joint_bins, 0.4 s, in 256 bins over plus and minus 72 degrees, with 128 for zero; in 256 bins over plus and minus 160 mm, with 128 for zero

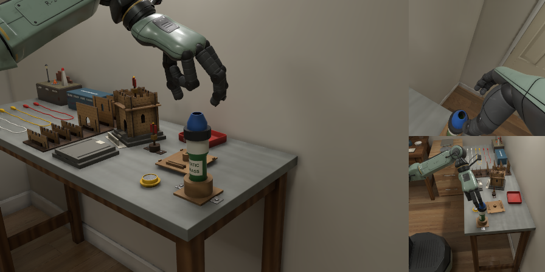R joints 2 8 105 -40 -93 81, 581 -156 237, 26 -7 -96, 2 -100 8, 80, tips 20 7 149, 30 106 150, 8 106 150, -13 48 79. Torso joints 826. Base. Camera 34 -608 405, 74 58 -34, 62 -79 -1

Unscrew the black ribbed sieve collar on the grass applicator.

124 129 125 127 128 131 176 128 128 128 128 128 128 128 128 128 128 128 128 128 128 128 128
